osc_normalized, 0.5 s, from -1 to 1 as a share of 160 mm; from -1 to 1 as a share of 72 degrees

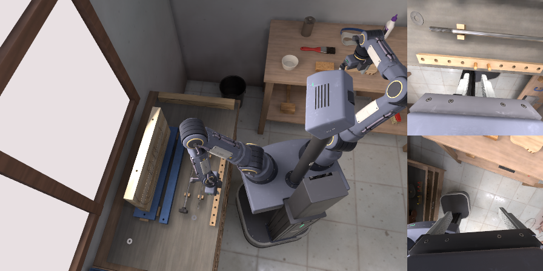R 354 -371 400, 0 0 -100, 0 -100 0, 110. L 37 369 97, -8 -20 -98, 92 -38 0, 28. Base. Camera -368 391 1517, 46 -1 -89, -20 -98 -9

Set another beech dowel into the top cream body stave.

[0.000, 0.000, 0.000, 0.000, 0.000, 0.000, -1.00, -0.001, 0.010, -0.009, 0.000, 0.000, 0.000, 0.49, 0.000, 0.000, 0.000]
